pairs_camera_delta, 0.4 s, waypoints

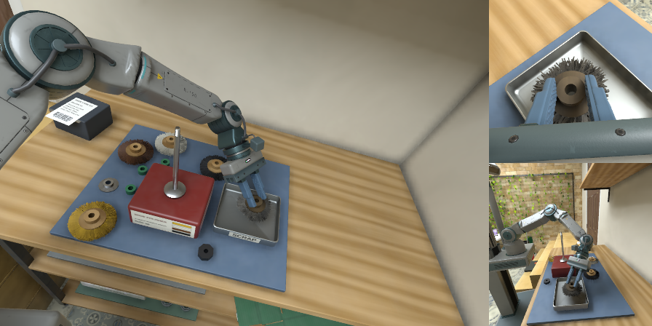R 32 93 664, 36 91 19, -68 40 -61, 31. Camera 605, 22 -68 -70

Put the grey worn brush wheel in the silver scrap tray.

position x=-8 y=+23 z=+23 rotation rx=-0.2 ry=+0.2 rz=-0.3 grip=-31
